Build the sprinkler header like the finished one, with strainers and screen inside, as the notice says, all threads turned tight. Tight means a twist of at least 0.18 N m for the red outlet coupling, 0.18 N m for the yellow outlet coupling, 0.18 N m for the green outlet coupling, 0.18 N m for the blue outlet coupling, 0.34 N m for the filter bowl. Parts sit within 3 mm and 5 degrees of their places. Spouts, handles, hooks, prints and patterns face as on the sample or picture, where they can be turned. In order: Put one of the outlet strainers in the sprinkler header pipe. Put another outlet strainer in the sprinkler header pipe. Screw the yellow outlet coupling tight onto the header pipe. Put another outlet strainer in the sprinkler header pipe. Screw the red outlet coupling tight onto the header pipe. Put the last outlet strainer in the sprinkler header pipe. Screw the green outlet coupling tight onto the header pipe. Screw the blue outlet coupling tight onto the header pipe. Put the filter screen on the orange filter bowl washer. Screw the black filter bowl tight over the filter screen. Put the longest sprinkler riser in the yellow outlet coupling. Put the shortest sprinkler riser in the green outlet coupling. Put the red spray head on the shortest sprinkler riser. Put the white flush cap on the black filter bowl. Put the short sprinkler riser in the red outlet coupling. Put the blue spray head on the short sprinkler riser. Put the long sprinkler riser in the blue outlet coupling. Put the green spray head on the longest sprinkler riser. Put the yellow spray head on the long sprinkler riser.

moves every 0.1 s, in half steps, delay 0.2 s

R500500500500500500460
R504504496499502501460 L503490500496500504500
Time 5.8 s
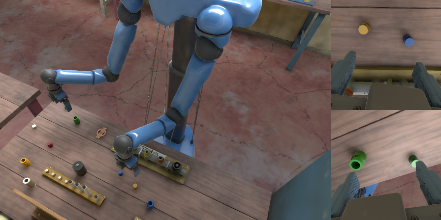C552 R362759452500600500419500559094e430726486 L464759358500600500419500558094e519723411

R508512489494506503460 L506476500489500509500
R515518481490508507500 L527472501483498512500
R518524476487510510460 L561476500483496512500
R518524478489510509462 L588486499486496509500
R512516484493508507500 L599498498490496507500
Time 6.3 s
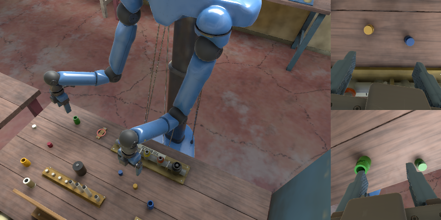C552 R364763449496600495422500562057e433727487 L468754358493599491418500558094e523726414

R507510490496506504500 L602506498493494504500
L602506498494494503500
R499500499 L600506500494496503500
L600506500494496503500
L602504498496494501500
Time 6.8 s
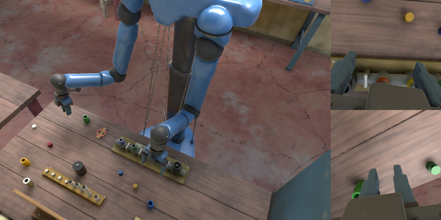C552 R366766446491599490426500567026e438729489 L499754357487597481416499554094e543733430

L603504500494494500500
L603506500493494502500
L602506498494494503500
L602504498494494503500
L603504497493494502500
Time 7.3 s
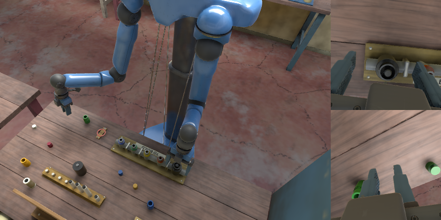C552 R366766446491599490425500567026e438729489 L525756357486596476413499549094e550733441

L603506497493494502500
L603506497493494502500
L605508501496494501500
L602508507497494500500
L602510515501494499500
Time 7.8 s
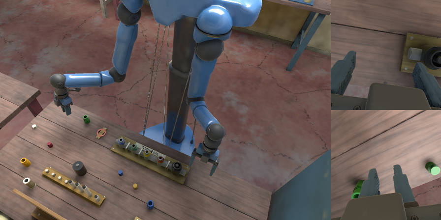C552 R366766446491599490425500567026e438729489 L554757357484594469411500545094e548733447

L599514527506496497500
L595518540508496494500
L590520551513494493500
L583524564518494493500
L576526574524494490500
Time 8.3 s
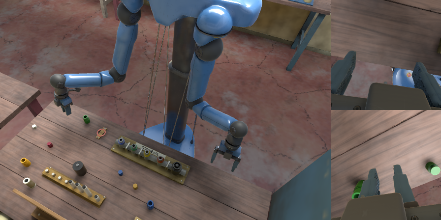C552 R366766446491599490425500567026e438729489 L581761365487595472409500541094e547733444

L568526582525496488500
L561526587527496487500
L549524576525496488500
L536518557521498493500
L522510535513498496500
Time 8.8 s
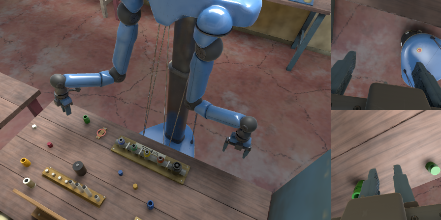C552 R366766446491599490425500567026e438729489 L600767386497600492407500536094e546733443

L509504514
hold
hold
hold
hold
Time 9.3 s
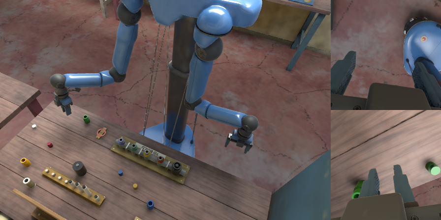C552 R366766446491599490425500567026e438729489 L604769393500600500406500535094e545733443

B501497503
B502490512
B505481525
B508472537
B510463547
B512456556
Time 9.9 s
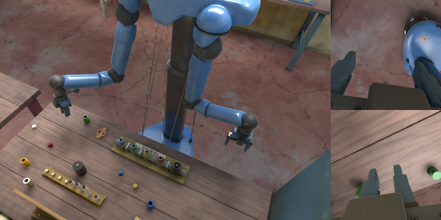C552 R365765441491599490423500564026e434729488 L604770398500600500405500531094e543733446

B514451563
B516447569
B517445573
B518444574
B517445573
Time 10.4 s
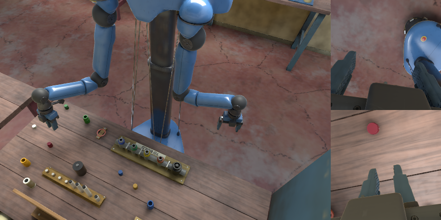C552 R353766416494599488411500545026e411729477 L596769427500600499400500509094e527733460

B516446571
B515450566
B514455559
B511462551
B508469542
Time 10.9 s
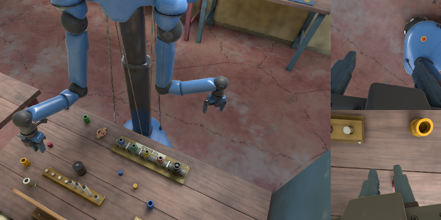C552 R348766381498599487402500519026e388729456 L579769459500600500402500482094e503733472

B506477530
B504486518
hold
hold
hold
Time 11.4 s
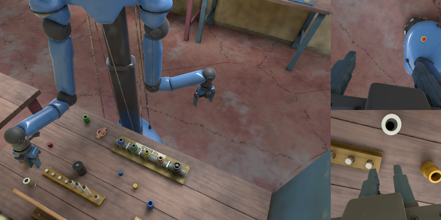C552 R349766363500599487400500504026e378729442 L566769473501600500405501468094e490733475

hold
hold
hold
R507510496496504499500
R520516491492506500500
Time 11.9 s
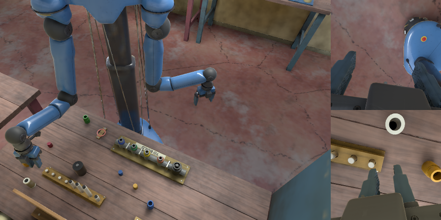C552 R351766364499599487400500504026e378729443 L568770473500600500405500468094e490733475

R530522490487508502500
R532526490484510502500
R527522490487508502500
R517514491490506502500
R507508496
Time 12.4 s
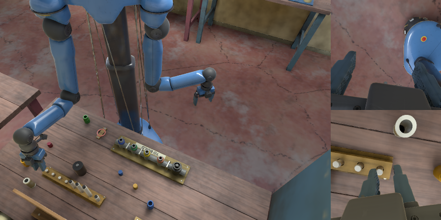C552 R356771361498598479401500511026e381731448 L567769473500600500405500468094e490733475

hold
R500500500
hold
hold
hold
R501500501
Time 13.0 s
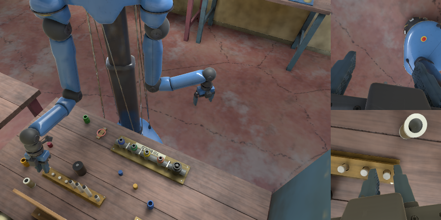C552 R358773360497597474401500513026e383731450 L567769473500600500405500468094e490733475

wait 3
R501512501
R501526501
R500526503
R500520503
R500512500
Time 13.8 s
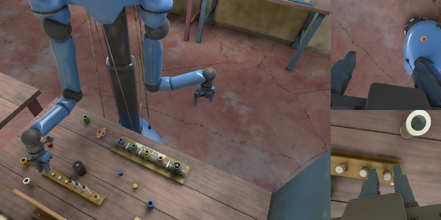C552 R358776360497597474401500513026e383732451 L567769473500600500405500468094e490733475

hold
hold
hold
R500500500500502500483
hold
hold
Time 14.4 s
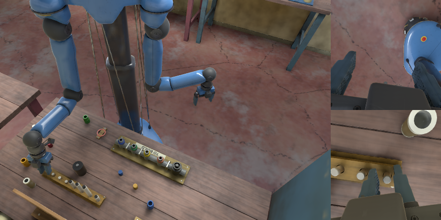C552 R358779360497597475401500513026e383732451 L567769473500600500405500468094e490733475

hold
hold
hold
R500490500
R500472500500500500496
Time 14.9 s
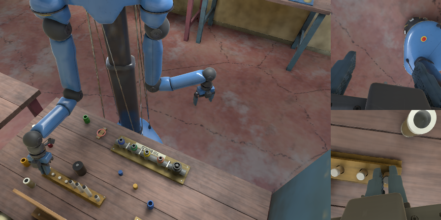C552 R358779360496597475401500514012e383732451 L567769473500600500405500468094e490733475

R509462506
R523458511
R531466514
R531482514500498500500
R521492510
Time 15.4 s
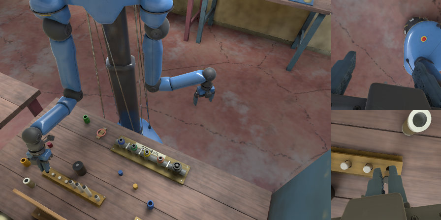C552 R361772361496597474401500514012e384732452 L567769473500600500405500468094e490733475

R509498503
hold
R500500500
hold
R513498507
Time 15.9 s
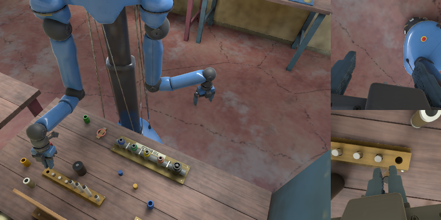C552 R365769363496597474401500513012e385732454 L567769473500600500405500468094e490733475

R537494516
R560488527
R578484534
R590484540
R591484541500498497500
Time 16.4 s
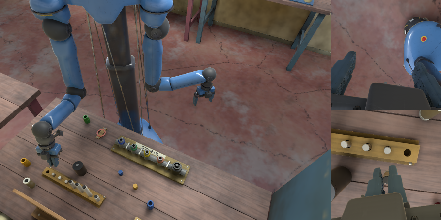C552 R373768367496597474401500513012e386733458 L567769473500600500405500468094e490733475

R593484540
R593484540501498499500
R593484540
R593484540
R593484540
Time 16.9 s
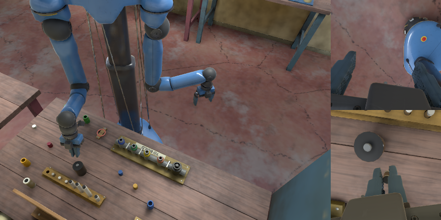C552 R398763378497597474401500512012e388733467 L567769473500600500405500468094e490733475

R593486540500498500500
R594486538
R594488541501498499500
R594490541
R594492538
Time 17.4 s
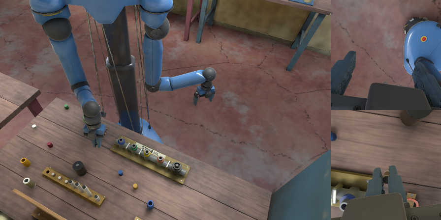C552 R424759389496596474401499511012e388733468 L567769473500600500405500468094e490733475

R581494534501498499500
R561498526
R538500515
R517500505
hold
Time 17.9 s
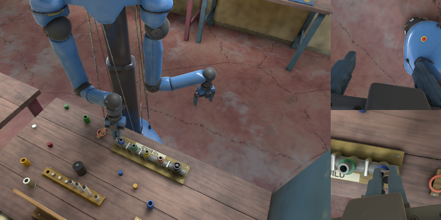C552 R447757399497597474401500510012e394733463 L567770473500600500405500468094e490733475

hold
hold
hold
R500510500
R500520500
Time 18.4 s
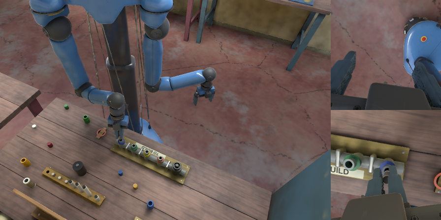C552 R449757400497597475401500510012e395733462 L567769473500600500405500468094e490733475

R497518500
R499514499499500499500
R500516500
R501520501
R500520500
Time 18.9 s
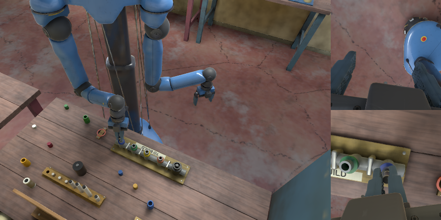C552 R449762400498597474401500510012e393733464 L567769473500600500405500468094e490733475

R500518500
R500510500
hold
R499502501
hold
R500502500501500501514
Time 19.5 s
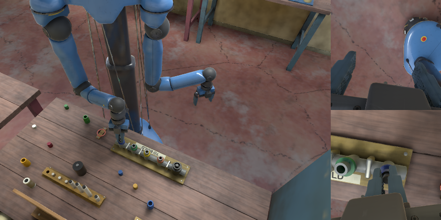C552 R449766400498596474401501510012e392733465 L567769473500600500405500468094e490733475

hold
hold
hold
R499502501500500500500
hold
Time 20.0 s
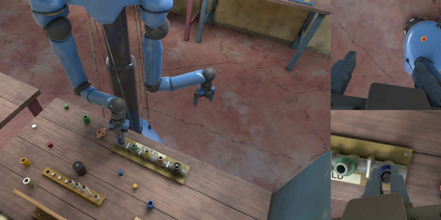C552 R449766400497597474401500510024e392733464 L567769473500600500405500468094e490733475

R500494500
R499474499
R493456496500498500500
R467466476503490500500
R437486456508482500500
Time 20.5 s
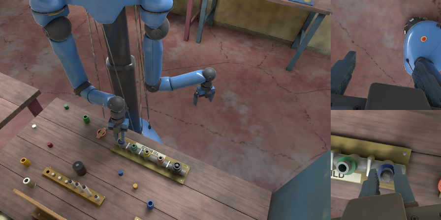C552 R448762400498597474400500510026e393733464 L567769473500600500405500468094e490733475

R420496448508478500500
R417498448507478501500
R419500449507478501500
R420500448509476503500
R421500446509476503500
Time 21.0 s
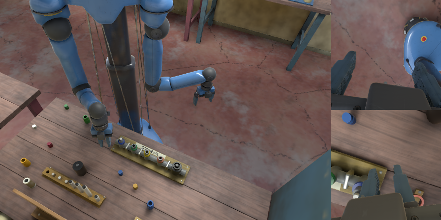C552 R427759386503598482401501489026e392733461 L567769473500600500405500468094e490733475

R421500446509478503500
R419500446507478504500
R417500448507476504500
R417502448507476504500
R419504446507478504500
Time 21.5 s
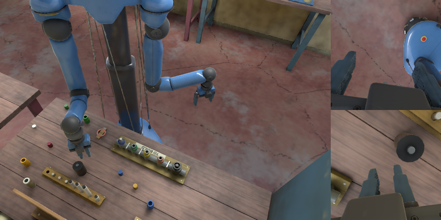C552 R407759373504599490405501469026e391732452 L567769473500600500405500468094e490733475

R420512448507478504500
R423522450506478506500
R430538454506480506500
R440550459504484504500
R460550472501488504500
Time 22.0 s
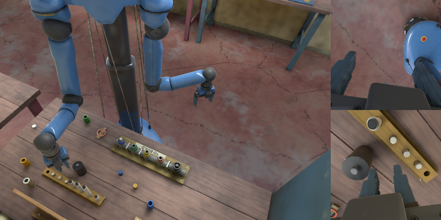C552 R385763358502600498414501450026e387728437 L567769473500600500405500468094e490733475

R481542488500494503500
R493524496
hold
R503500500
hold
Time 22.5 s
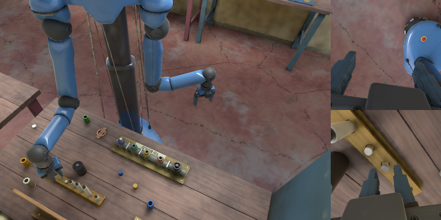C552 R377773353501600500418501443026e384726432 L567769473500600500405500468094e490733475

hold
hold
R499514501
R500528503
R500528503
R500520500
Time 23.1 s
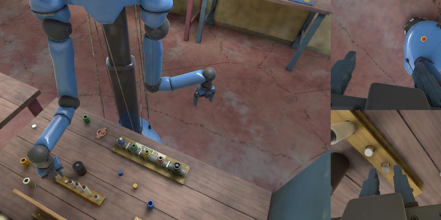C552 R377776353500600500418500443026e385726433 L567769473500600500405500468094e490733475

R500510500
hold
hold
hold
R500500500500500500483
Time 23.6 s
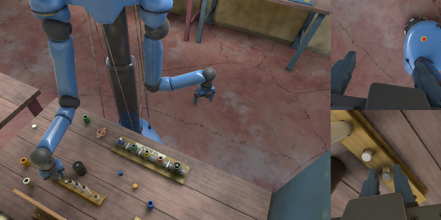C552 R377780353500600500418500443026e385726433 L567769473500600500405500468094e490733475

hold
hold
hold
hold
hold
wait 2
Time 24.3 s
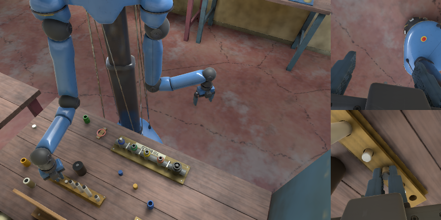C552 R377780353500600500418500443012e385726433 L567769473500600500405500468094e490733475

R500484500500500500496
R500456500
R506442500499500499500
R514444503497498497500
R516460504497498497500
R506482503
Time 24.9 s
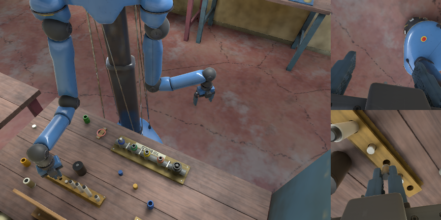C552 R378770353501600499418500443012e385726432 L567769473500600500405500468094e490733475

R500496500
hold
hold
R524488498
R549476495
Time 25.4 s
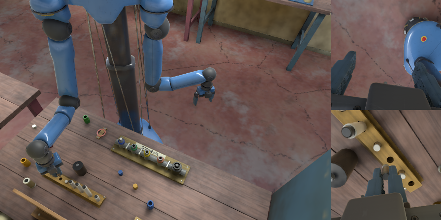C552 R380766354502600498418500443012e385726433 L567769473500600500405500468094e490733475

R573470496500498500500
R589468497500496500500
R596470498
R598476503500498500500
R599484507
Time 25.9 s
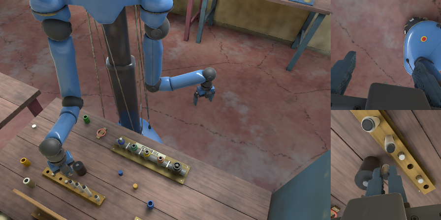C552 R397760353501600498419500441012e390725430 L567769473500600500405500468094e490733475

R599492510501498499500
R599498515503496500500
R599500518
R599500524500496500500
R597500530
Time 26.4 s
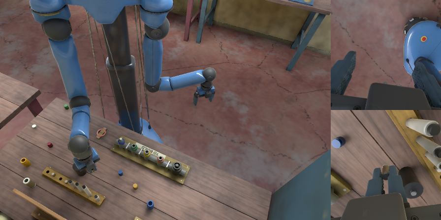C552 R425757356501600499420500439012e400723428 L567769473500600500405500468094e490733475

R595498534501498499500
R593498537501498499500
R591500541501496499500
R590500545
R590500548500498500500
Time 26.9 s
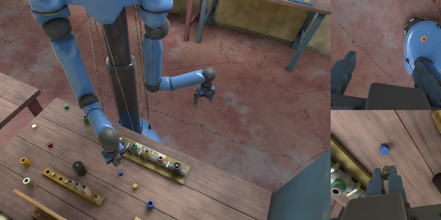C552 R452757365500600499422500437012e411722430 L567769473500600500405500468094e490733475

R587502551500496500500
R584504554
R579504554503498500500
R562502543
R542502532500498500500
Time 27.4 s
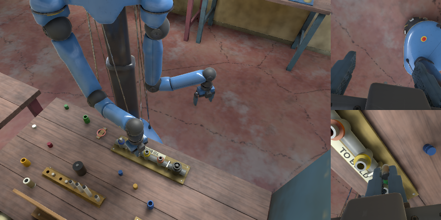C552 R479758380500600500424500435012e423719434 L567769473500600500405500468094e490733475

R520502517
hold
hold
hold
hold
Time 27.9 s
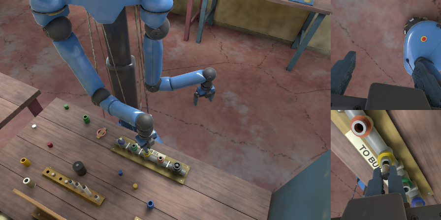C552 R484758384500600500425500434012e426718435 L567769473500600500405500468094e490733475

R499510501
R500518503
R499518501
R499516501
R500518500
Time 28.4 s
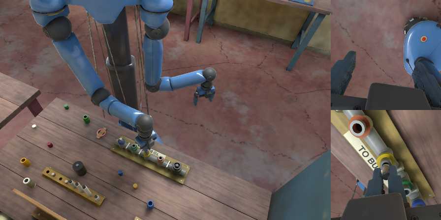C552 R484760385500600500425500434012e425719436 L567769473500600500405500468094e490733475

R500518500
R500518500
R500518500
R500512500
hold
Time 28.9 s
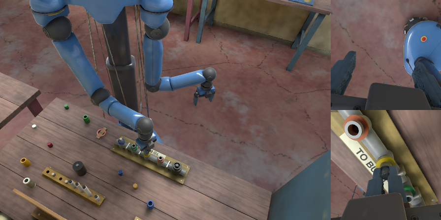C552 R484766385500600500425500434012e425719436 L567769473500600500405500468094e490733475

hold
R499502501500500500539
hold
hold
hold
hold
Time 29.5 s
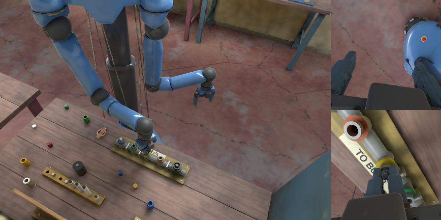C552 R484766385500600500425500434019e424720437 L567770473500600500405500468094e490733475

hold
R494486494
R487464487500496500500
R466460472500492500500
R437476450500486500500
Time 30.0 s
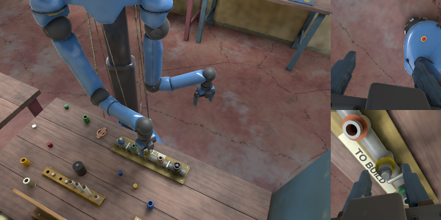C552 R483764384500600500425500434051e424719436 L567769473500600500405500468094e490733475

R417492436500482500500
R413498435500480500500
R410500438500478500500
R409502445501478501500
R405504455501478501500
